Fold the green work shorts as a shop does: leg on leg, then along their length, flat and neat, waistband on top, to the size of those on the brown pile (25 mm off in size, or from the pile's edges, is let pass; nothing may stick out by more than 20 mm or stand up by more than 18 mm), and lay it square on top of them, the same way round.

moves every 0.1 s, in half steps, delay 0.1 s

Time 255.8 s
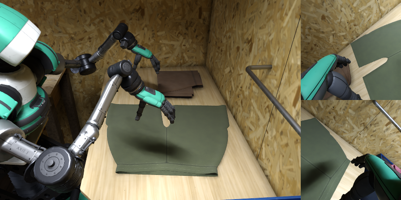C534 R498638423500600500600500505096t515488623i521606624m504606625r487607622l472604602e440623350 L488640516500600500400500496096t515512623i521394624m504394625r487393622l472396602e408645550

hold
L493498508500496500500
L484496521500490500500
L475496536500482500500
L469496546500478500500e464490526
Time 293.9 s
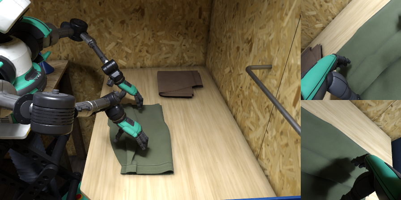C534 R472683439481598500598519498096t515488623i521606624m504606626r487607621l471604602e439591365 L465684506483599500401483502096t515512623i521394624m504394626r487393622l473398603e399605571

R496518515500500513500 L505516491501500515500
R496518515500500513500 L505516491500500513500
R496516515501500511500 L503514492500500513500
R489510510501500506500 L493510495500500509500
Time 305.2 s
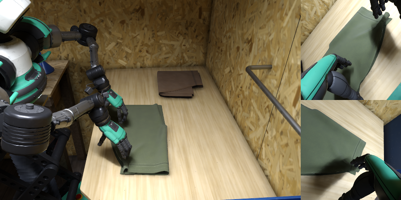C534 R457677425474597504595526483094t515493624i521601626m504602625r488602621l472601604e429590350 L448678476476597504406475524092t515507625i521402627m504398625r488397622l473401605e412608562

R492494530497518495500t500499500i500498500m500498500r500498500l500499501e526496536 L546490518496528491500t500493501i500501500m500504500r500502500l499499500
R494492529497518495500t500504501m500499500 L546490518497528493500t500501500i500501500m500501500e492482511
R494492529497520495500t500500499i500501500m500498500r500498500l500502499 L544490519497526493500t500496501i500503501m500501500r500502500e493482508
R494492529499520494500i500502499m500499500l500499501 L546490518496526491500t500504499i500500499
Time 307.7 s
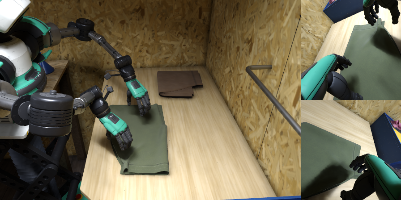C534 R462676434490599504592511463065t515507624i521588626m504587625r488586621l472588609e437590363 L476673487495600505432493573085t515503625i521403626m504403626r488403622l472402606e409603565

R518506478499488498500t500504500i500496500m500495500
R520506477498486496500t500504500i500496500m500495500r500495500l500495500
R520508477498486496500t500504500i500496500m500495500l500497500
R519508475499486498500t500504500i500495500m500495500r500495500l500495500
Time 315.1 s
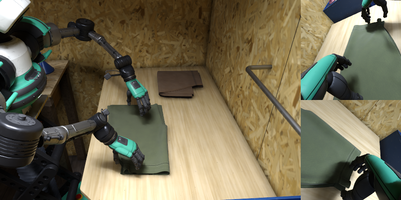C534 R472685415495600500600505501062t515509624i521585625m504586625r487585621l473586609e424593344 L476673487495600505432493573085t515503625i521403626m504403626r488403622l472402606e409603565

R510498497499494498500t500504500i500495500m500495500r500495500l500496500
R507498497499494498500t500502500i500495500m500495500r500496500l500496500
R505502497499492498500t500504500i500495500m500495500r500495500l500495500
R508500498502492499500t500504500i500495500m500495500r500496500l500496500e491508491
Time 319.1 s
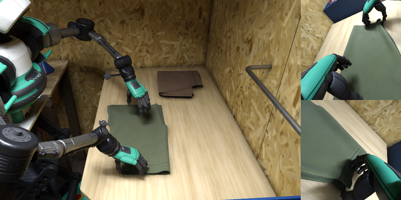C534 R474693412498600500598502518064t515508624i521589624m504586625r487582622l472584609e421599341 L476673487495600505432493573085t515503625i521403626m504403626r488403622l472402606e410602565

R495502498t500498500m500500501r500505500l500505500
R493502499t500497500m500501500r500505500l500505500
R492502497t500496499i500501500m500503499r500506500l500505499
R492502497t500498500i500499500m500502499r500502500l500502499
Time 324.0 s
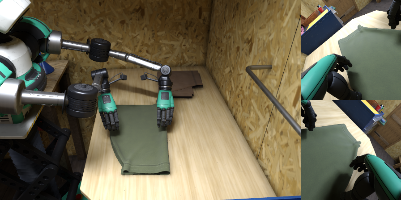C534 R452681471504600502533501405072t515504625i521590625m504591625r487591622l473592608e440614414 L505683478493600501502500600072t515497625i521409625m504410625r488409622l473407608e435614524

R495508531498522496500e483506544
R498504519
R499500507500504500500
hold
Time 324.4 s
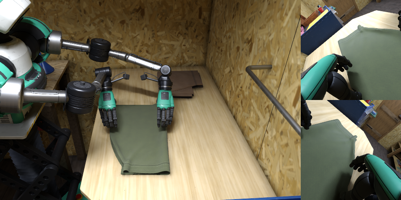C534 R451682478507600501516499401072t515504625i521590625m504591625r487591622l473592608e436616423 L505683478493600500502500600072t515497625i521409625m504410625r488409622l473407608e435615524

hold
R500512500 L499510498
R502524504e489518505 L496522497497500499500
R502530504497500499500e486524509 L496530495
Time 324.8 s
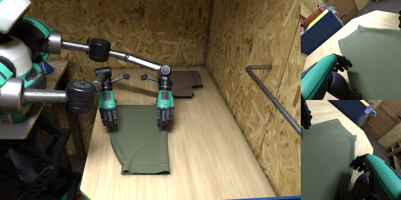C534 R451683479507600501515500401072t515504625i521590625m504591625r487591622l473592608e436616423 L505683478493600501502500600072t515497625i521409625m504410625r488409622l473407608e435615524

R500528504e486522511 L496528495
R500528504e486522511 L497528493498500501500
R503526505e485520510 L497524495
R501522502e490518507 L498520496
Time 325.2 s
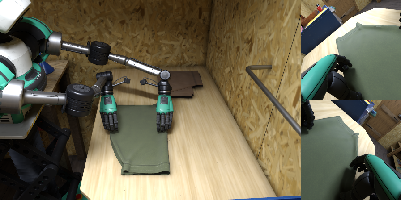C534 R451689480507600500515498401072t515504625i521590625m504591625r487591622l473592608e433621425 L504689477493600499502501600072t515497625i521409625m504410625r488409622l473407608e434618521

R498514501e493516503 L499514498
R498508501e496510502 L500510500t500498500i500502500m500501500r500505500l500505501
R500508500e497506504 L500508500t501493500i500504500m500502500r500506500l500506501
R500510500e495510503 L500510500t501489500i500507500m500504500
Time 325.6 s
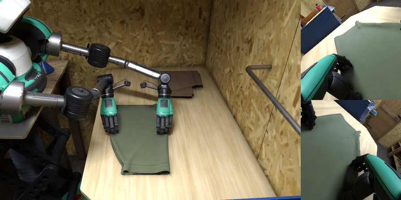C534 R451692480507600500515498401072t515504625i521590625m504591625r487591622l473592608e431624426 L504693476493600498501502600072t515497625i521409625m504410625r488409622l473407608e434619518

R500510500e494512501 L500508500t500492500m500504500r500504500l500503500
R500508500498500501500e493510503 L498508501i500504500m500504500r500505500l500504500
Rm500499500 Lt500497500m500505500r500506500l500505500
Lt500498500r500506500
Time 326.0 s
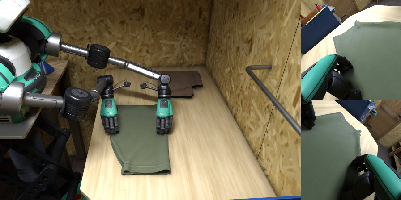C534 R451693480507600500516498401072t515504625i521590625m504591625r487591622l473592608e430626426 L504694476493600498501502600060t515490625i521417625m504414625r488416622l473415609e435619517

Lt500499500l500502500
Ll500502500
Rt499499499m500499501
Rt500501500r500497500l500497501 Lt500495500i500502500m500503500
R500506500t500512500i500494500m500496500r500494500l500494501 Lt501490499i500505500m500504500r500502500
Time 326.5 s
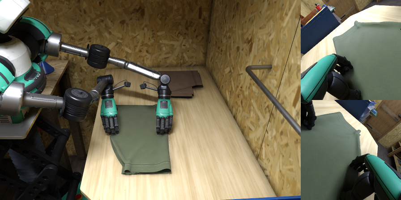C534 R451693480507600500516498401072t515504624i521590626m504591625r487591622l473592608e430626426 L504694476493600499502502600059t515491625i521418625m504416625r488420622l473420609e435620517

Rt501522499i500488500m500493500r500494500 Lt501484498i500507499m500506499r500503500
Rt501522499i500489500m500492500r500496500l500497500 Lt500487499r500504500l500502500
Rt501520497i500490499m500490499r500494500l500495500 L501506502t500493500i500505500m500506500r500506500l500505500
R501506497t500510498i500493499m500490499r500491500l500491500 Lt500498500m500505500r500507500l500506500
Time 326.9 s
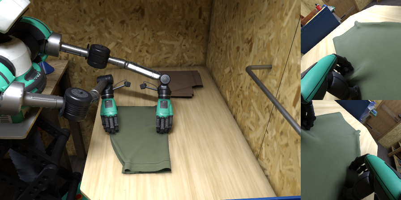C534 R451693480507600499516498401050t516518624i521580626m504587625r487585622l473586609e430626426 L504694476493600498502502600042t516480624i521424625m504420624r488422622l473421609e435620517

R499504498500500500500t499504500m500492500l500493500 Lt500499500r500505500
Rt499495501i500501500m500497500r500499500l500499500 Lt499501500i500499500m500501500r499500500l500499501
Rt499488502i500507501m500502501r500505500l500505500 L499504503t499504500i500496500m500498500r500496500l500495500
Rt499485501i500509501m500504501r500507500 Lt499505500i500495500r500494500l500494500
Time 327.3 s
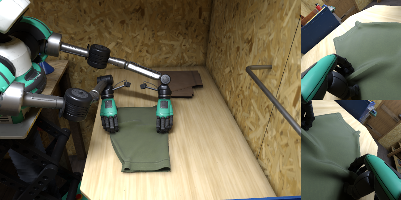C534 R451693480508600499516498401036t516526623i521574625m504579625r487577622l473578609e430626426 L504694476493600498502502600039t516480624i521426625m504424625r488427622l473426609e435620516

Rt499485501i500507500l500505500 Lt499505501m500498501
Rt499487501i500505500m500503501 Lt499504500i500497500m500498501r500496500
Rt499490500l500502500 Lt500504500l500499500
Ri500501500m499503500 Li500499500r500497500
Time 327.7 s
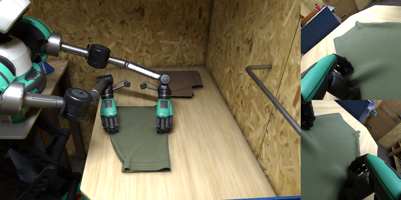C534 R451693480507600499516498401056t516512625i521583625m504582625r487583622l472585609e430626426 L504694476493600498501502600046t515483624i521422625m504422625r488422622l472420609e435620517

Rt499499500m499500500r500497500l500497500 Lt500499500r500503500l500503500
Rt500511500i500495500m500497500r500494500l500494500 Lt501489499i500505500m500502500r500506500l500505500
Rt501524497i500489499m500494499 Lt501480497i500510499m500505499
Rt502536493i500483498m500491499 Lt502476495i499512498m500507499
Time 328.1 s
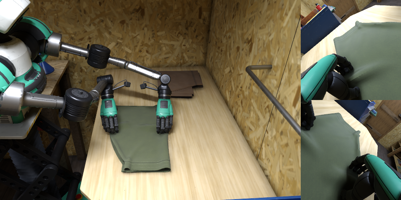C534 R451693480507600499516498401058t515509625i521583625m504582625r487580622l472582609e430626426 L504694476493600498501502600046t515483624i521422625m504422625r488423622l472423609e435620517

Rt502532491i500483497m500488498r500495500l500496500 Lt501479495i499511498m500508499r500504500l500504500
Rt501516495m500489499r500492500l500492500 L499504503500500500500t500491498r500506500l500506500
Rt499499501i500495500m500492500r500490500l500490500 L499504503t499501501i500502500m500505500r500507500l500506500
Rt499493504i500499501r500492500l500492500 Lt499506502i500500501r500506500l500505500
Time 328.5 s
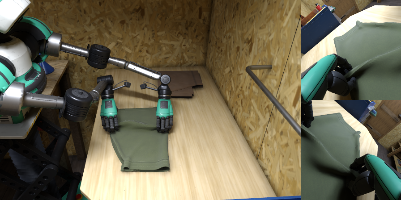C534 R452694480507600499516498401012t517542618i521566623m504572624r487573622l472575609e430626426 L504694476493600498502502600013t517460620i520435623m504430624r488429622l472428609e435620517

Rt499492504i500500501r500494500l500495500 Lt499507503i501499502m500502501r500505500l500504500
Rm500496500r500496500l500497500 Lt499506502i501499501
Rt499494501i500502500m500499500r500499500l501500500 Lt499505502i500498501m500500501r500501500l501500500
Rt499490502i500506501m500503501r500505500l500506500 Lt499508501i500496500m500498500r500497500l500496500
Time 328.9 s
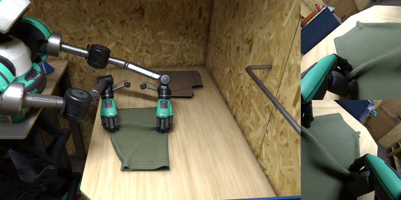C534 R451694480507600499516498401017t516535622i521565624m504569624r487566622l472567609e430626426 L504694476493600498502502600018t516466622i521434625m504432625r488433622l472433609e434620517

Rt499486502i500509501m500506501r500510500l500510500 Lt499510501i500495500m500496500r500495499l500493500
Rt499487502i500508501m500506501r500509500l500509500 Lt499510501i500495500r500495499l500494500
Rt499488501i500506501m500506501 Lt499508501m500497501r500496500
Rt500489500i500504500m500505500 Lt500507501i500497501m500497501r500497500
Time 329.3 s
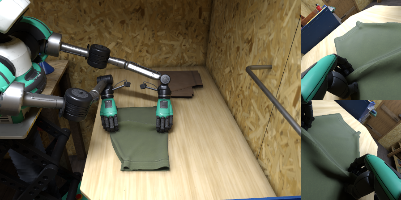C534 R451693480507600499516498401031t515526624i521572625m504572625r487572622l472575610e430626426 L504694476493600498502502600028t515473623i521430625m504430624r488430621l472428609e434620517

Rt500490500i500503500 Lt500507501
Rt500497501i500499500m500500501r500498500 Lt500502501i500500501m500500501r499500500l500501500
Rt500506500i500497500m500499501r500495500l500495500 Lt500495499i500503499m500501500r500506500l500505500
Rt501519497i500491499m500496500 Lt501484497i500508498m500504499
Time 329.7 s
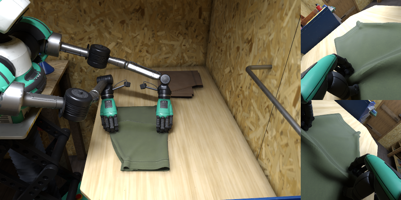C534 R451693480507600499516498401043t515518624i521576625m504576625r487575622l473578610e430626426 L504694476493600498501502600035t515478624i521428626m504428625r488427621l473426609e434620517

Rt502530492i500485497m500493498 Lt502477494i500512497m500506498r500505500l500504500
Rt502529491i499485497m500491498r500497500l500497500 Lt501480494i500511498m500506499l500502500
Rt501516495m500492499r500495500l500495500 Lt501484495i500509498m500506499r500504500l500503500
Rt500503500i500494499m500495500r500494500l500494500 Lt500493498r500505500l500504500
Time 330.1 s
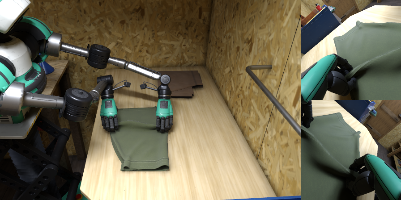C534 R451694480507600499516498401010t517542619i521564624m504569624r487570622l472572610e430626426 L504694476493600498502502600009t517459620i521438624m504433624r487433621l472432609e434620517

Rt500499501i500496499r500495500l500495500 Lt500495499m500504500r500505500l500504500
Rt499497502i500497500m500497500r500495499l500496500 Lt499498500i499505499r500505500l500504500
Rt500502500i500495499m500496500l500497500 Lt500493498i499508498m500503500
Lr500504500l500502500
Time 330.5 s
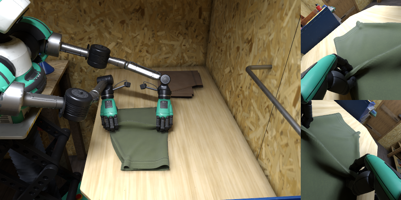C534 R451694480507600499516498401010t517540621i521563624m504567624r487565622l472566610e430626426 L504694476493600498502502600005t517458620i521438624m504437624r487436622l472436609e434620517

Rt501511496i500492498m500494499r500498500l500498500 Lt501486494i500512496m500505498l500502500
Rt501517492i499488496m500492498r500498500 Lt501485493i500513496m500506498r500504499
Rt502522489i499485495m500491497r500497500l500498500 Lt502480491i499515495m500507498
Rt502522489 Lt502479490i499516494l500501500
Rt502522489i500484494m501492497 Li499517494m500507498r500504500l500502500
Rm501491497r501498500l500499500 Lt502478489m501508498
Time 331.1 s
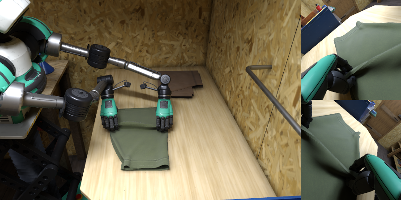C534 R452693480508600499516498401006t517542621i521562624m504564624r487561622l472562610e430626426 L504694476493600498502502600002t517456621i520439625m504440624r487440622l472440609e434620517

Rt502523489r501497500 Li500518493m501508497r501504500l500502500
Ri499483494l500499500 Lt502477488i500519493m501509497r501504499
Rm500491497r500497499 Ll500502500
Rl500499500 Lt502476488r500504499
Rt502524488r500497499 Lm500509496
Ri499482494m500490497 Li498519492
Rl501499500 Lt502475487r500504499l501501500
Ri499482493r500497499 Li499520492
Ri498481493r500496499l500498500 Lm500509496
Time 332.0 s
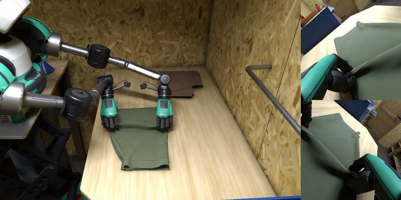C534 R451693480508600499516498401005t517542622i522561625m504562625r487560622l472559610e430626426 L504694476494600498502502600001t517456621i520440625m504441625r487444622l472444609e435620517

Rt502525487m501490496
Lm500510496
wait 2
R498498501t503526487 L499498503
R498490501 L499490503i498520492l500501500
R498484501e508486498 L499486503
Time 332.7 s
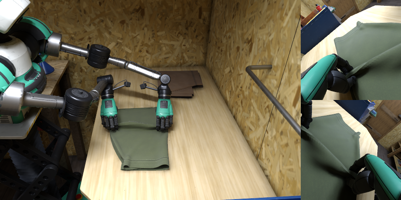C534 R452693480508600499516498401005t517542622i519561625m504561625r487558622l472558610e430626426 L504694476493600498502502600001t518457622i522440626m504441625r487444622l473444609e434620518

R498482501i501480492m500490497e509480500 L500482500t502474487
R498480501e509480500 L500480500
R500480500r501497500l500499500e509482500 L500480500i500521491r500502500
R500482500t502527486e509482500 L500480500t502474486m501510496
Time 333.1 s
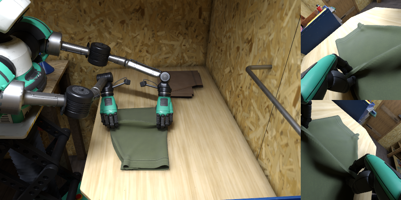C534 R451690480507600499516498401004t518542622i522561626m504561625r487557622l472558610e432623426 L504690476493600498502502600001t517456622i520439626m504442625r487445622l473445609e434618521

R500480500m500490496e509480500 L501478502
R503472496498498501500e513474498 L502474504498498501500r501503499
R505466493497496499500i498479492e515466495 L505468506496496500500l500501500
R507464492496494500500e515462495 L506464508496494500500
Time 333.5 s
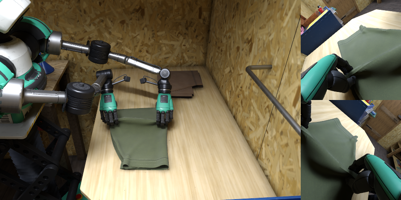C534 R452685480507600499516498401004t518542622i522561626m504560625r488557623l472557610e434618425 L504686477493600498501502600001t518456622i521440626m504442625r487446622l473445609e434616524

R505462493496494502500l500499500e513462496 L507462510496494500500
R505462493496494502500r500497499e512462497 L507462510496494500500
R507462492496496500500t501528486e509464496 L507462510
R507464492496496500500e508462498 L507464510498494501500
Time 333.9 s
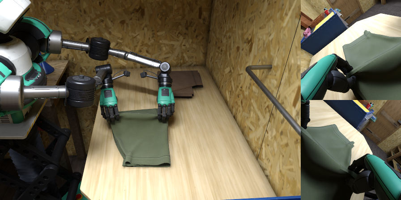C534 R453678478507600497520495402004t519542622i524561626m504560625r488556623l472556610e437610424 L506678478493600495497505600001t518456622i521440626m504442625r487446622l473446609e434614528

R505466493497496499500m501490496e509464496 L506466508498494501500
R505476496498496501500 L504476505497496499500
Rm501489495r500497499 L501490502
Rt501529485l501499500
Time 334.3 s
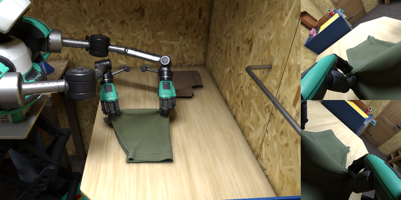C534 R454672477508600495523493403004t519542623i524561626m504560626r487556623l472556609e439604424 L507672480494600493494506600001t518456622i521439626m504442625r487446622l473446609e434612531

hold
Ri496479491
R499490498499498498500 L501492502
R503478496497496499500e503478496 L503478505498496501500
R505466496497494499500e504466498 L503466507496494500500
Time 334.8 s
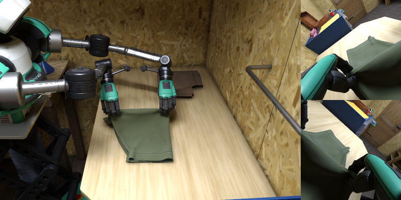C534 R454671476507600494524493403003t519542623i522561626m504560626r487555622l473555609e439603424 L507671480494600493494507600001t518456622i521439626m504442625r487446622l473446609e434611531

R505464496497494499500e504462498 L505462506496494500500
R505464496497494499500e503462501 L505464506497494499500
R506464495496494500500e502466499 L505464506497494499500
R506464495496494500500e501470497 L505464506497492499500
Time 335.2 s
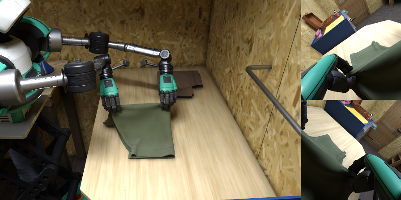C534 R456664475508599493528491404003t519542623i522561626m504560626r487555622l473555609e440596423 L508665481494599490490509599001t518456622i521439626m504442625r487446622l473446609e433609534

R506464495496494500500e500468496 L503464507496492500500
R506464495496494500500e499468498 L503464507496494500500
R506464495496494500500e498466496 L503464505497494499500
R505464496497494499500e498466496 L505464506497494499500
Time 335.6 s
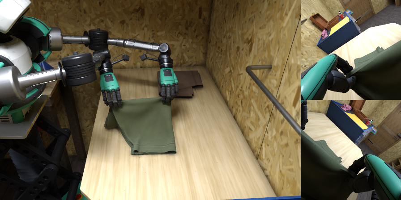C534 R457658474509599491532488406003t519542623i522561626m504559626r487555622l473555609e440590423 L509658483495599487485512598001t518456622i521439626m504442625r487446622l473446609e432607537

R506464495497494499500e496466497 L505464506496494500500e496484511
R506466495496494500500e496468497 L505464506496494500500e496482511
R506464495496494500500e496468495 L505464506497494499500
R506466495496492500500e496472497 L504466509496492497500
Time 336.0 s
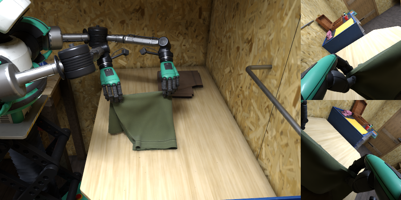C534 R459650473510599488536485408003t519542623i522561626m504559626r487555622l473555609e439583422 L510650484496599484481515597001t518456622i521439626m504442625r487446622l473446609e431603539

R509466496495490498500e495472494 L503466512495490498500i498522491
R511470495495488498500e496474495 L504468513495488498500
R513472494495488498500 L505472515495486498500
R513468494494488496500 L507466514494486496500
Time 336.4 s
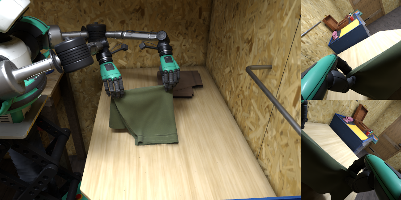C534 R461643472511598486542482411003t519542623i522561626m504559626r487555622l473555609e438577421 L511644486498598481474517595000t517456622i517440626m504442625r488447622l473446609e430601543

R512472492494488496500 L503472516494488496500
R512470492495488498500 L504470513492488497500
R512468492495488498500 L504468513493488499500
R513470494495488498500i498478491 L505468515495488498500
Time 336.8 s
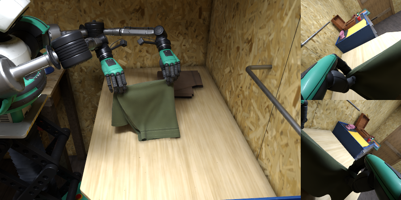C534 R464637471514597483550478416003t519542623i522561626m504559626r487555622l473555609e438573420 L513638489502597477466523591000t517456622i516440626m504443625r488447622l473446609e427600547

R513470494494488496500 L505468515495488498500
R512470492494488496500 L505470515494486496500
R512468492494488496500 L504470513494486496500
R512470492495488498500 L502470514495488498500
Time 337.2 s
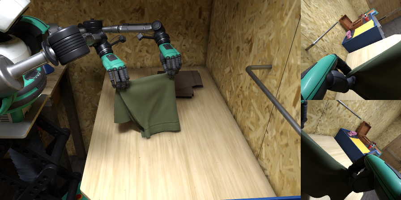C534 R467631469518596480556473422003t520542623i523561626m504559626r487555622l473555609e437568418 L514632492506596473459527587000t517456622i516440626m504443625r488447622l473446609e424599551

R512470492495486498500 L504468513495488498500t503473486
R513476494494486496500e498490487 L503474516494486496500
R518482496494486496500e501498488 L502484519494486496500
R519490498494486496500e504504489 L503492521494486496500
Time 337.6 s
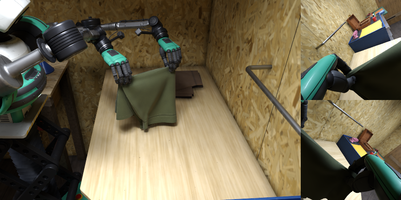C534 R470625468522595478563469429003t520543622i523561626m504559626r487554622l473555609e436565415 L515626494510595470451531582000t517456622i516440626m504443625r488447622l473446609e422598554

R521490499493486495500e504502489 L502490519493484495500m501510495
R519492498495484494500e506504488 L502492519495484494500
R519492498495484494500e506506486 L501492520496484495500
R519492498496484495500e506504484 L502492517496486495500
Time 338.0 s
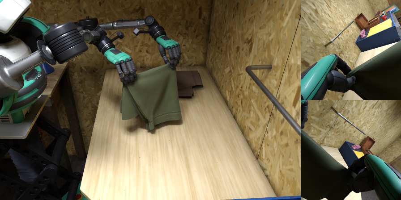C534 R475624467527593477569464437003t520543622i523561626m504559625r487554622l473555609e437565413 L516624499517593468444536575000t517456622i516440626m504443625r488447622l473446609e417598559

R521492497496486495500e506504484 L502492517494486496500
R521492497495486494500e505504487 L502492517493484495500
R521494497495486494500e506506484 L502492519495484494500
R521494497496484495500e502498486 L501492520496484495500
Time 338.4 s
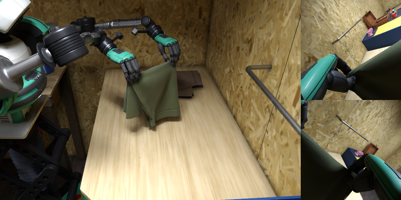C534 R479622467533592477574460446003t521543622i523561626m504559625r487554622l473555609e438566410 L517623502523591466438541567000t517456622i516440626m505443625r488447622l473446609e413598562

R521492497496484495500e497486488 L502492519496484495500
R519490498495484494500e492478493 L502492519494484496500
R519492498495486494500e491476491 L502492519494486496500
R514494498496488495500e492480493 L501492515496490495500
